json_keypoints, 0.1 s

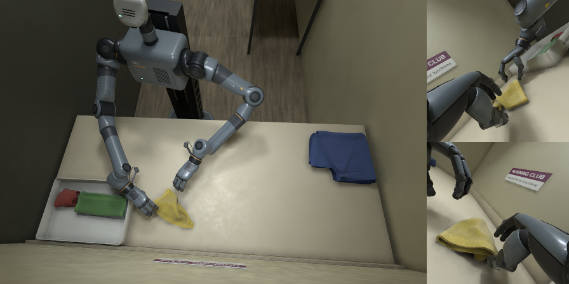R 703 134 58, 21 43 -88, 42 77 48, 43, tips 17 17 124, 26 77 125, 6 77 124, -15 77 121. L 563 240 78, 50 -16 -85, -81 25 -53, 40, tips 17 -18 124, 26 -75 125, 6 -75 125, -15 -75 121. Base. Camera 745 504 1196, -36 -13 -92, -26 96 -4
{"right": {"points": [678.0, 82.4, 163.2, 690.2, 109.8, 42.8, 716.7, 158.7, 73.3], "thumb": [16.5, 17.0, 123.6], "index": [26.2, 76.6, 124.7], "middle": [5.6, 77.2, 124.5], "ring": [-15.3, 76.9, 121.1]}, "left": {"points": [502.9, 259.7, 180.4, 538.5, 247.7, 62.5, 587.5, 232.3, 94.4], "thumb": [16.8, -18.3, 123.7], "index": [26.1, -75.1, 124.7], "middle": [5.6, -75.3, 124.6], "ring": [-15.1, -75.4, 120.8]}, "base": [0.0, 0.0, 0.000]}

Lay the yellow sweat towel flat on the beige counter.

{"right": {"points": [678.6, 83.4, 163.0, 690.7, 110.7, 42.5, 717.3, 159.8, 73.2], "thumb": [16.6, 16.8, 123.6], "index": [26.3, 76.0, 124.9], "middle": [5.6, 77.3, 124.5], "ring": [-15.2, 76.9, 121.1]}, "left": {"points": [502.9, 259.7, 180.4, 538.6, 247.7, 62.6, 587.4, 232.3, 94.3], "thumb": [16.7, -18.5, 123.6], "index": [26.3, -75.6, 124.7], "middle": [5.6, -75.2, 124.6], "ring": [-15.3, -75.6, 120.8]}}
